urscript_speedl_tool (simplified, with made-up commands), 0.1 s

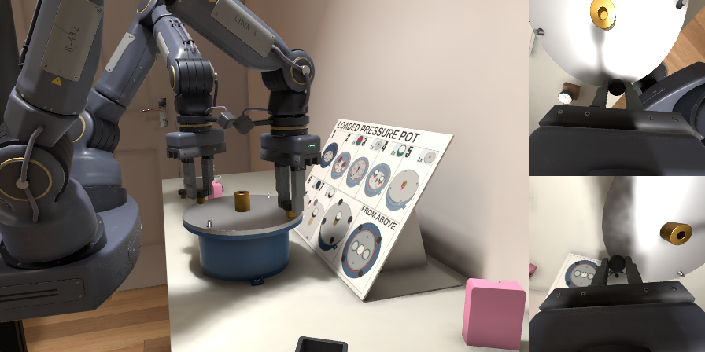R 40 196 669, 0 100 0, -57 0 82, 29. L -136 195 771, 0 100 0, -70 0 -72, 29. Base. Camera 327, -1 21 98, 100 3 0

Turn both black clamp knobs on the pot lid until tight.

right: speedl(in_tool([0.002, 0.003, 0.002, -0.08, -0.01, 2.09]), a=5)
right: rq_move(211)
left: speedl(in_tool([0.000, 0.000, 0.000, 0.00, 0.00, 2.04]), a=5)
left: rq_move(209)
set_base([0.000, 0.000, 0.00])
